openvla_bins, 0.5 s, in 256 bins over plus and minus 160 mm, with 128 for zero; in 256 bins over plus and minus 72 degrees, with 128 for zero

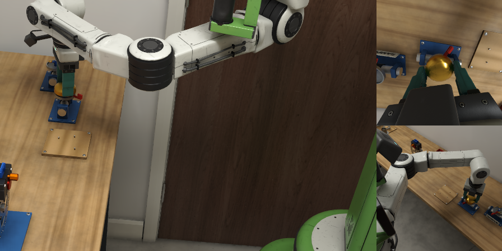R -326 -107 1637, -12 83 55, 35 55 -75, 57. Camera 936, 12 -83 -55

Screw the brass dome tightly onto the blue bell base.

128 128 128 122 172 158 132
